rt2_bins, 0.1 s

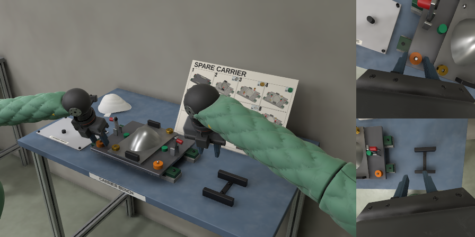R 732 -63 175, 38 10 -92, 25 -97 0, 37. L 711 371 66, 40 8 -91, 20 -98 0, 42. Base. Camera 12 -466 726, 72 51 -48, 57 -82 -1

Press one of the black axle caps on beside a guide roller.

0 128 128 128 128 128 128 170 130 135 136 128 128 133 193 128 128 128
